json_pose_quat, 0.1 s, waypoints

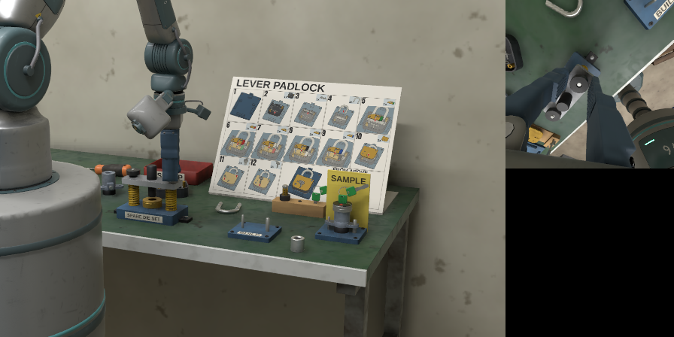R 494 33 103, 0 0 -100, -84 -55 0, 35. Base. Camera -743 -943 518, 82 51 -25, 53 -85 1
{"arm": {"position": [0.494, 0.033, 0.103], "rotation": [0.001, -0.880, 0.475, 0.000], "gripper": 0.035}, "base": [0.000, 0.000, 0.000]}

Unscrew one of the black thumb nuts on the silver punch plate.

{"arm": {"position": [0.492, 0.046, 0.103], "rotation": [-0.001, -0.636, 0.771, -0.001]}}
